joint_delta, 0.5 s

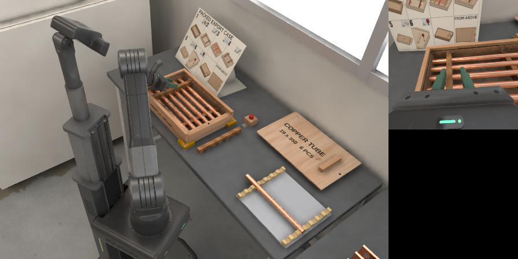R joints -129 51 85 -80 50 -55, -205 617 98, 37 75 -55, 90 -44 0, 34. Torso joints 428. Base. Camera 545 -618 1225, -32 63 -70, 88 47 3

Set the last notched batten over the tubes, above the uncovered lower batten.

R501499503498500502500 B510496500
